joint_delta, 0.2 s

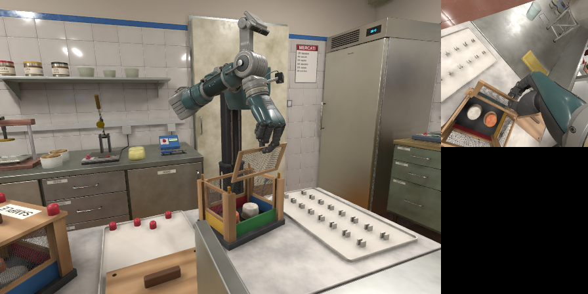R joints 53 56 -35 85 63 -90 14, 572 -368 281, -30 1 -95, 95 0 -30, 2, tips 15 37 125, 24 54 126, 7 55 126, -10 41 61, -22 40 55. Torso joints 891. Base. Camera 1026 -808 406, -82 53 -19, 55 84 -2

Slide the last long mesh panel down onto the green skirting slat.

R482501499498495520498498t501506498i499497499m500498499r500500500l500499501 B500500500
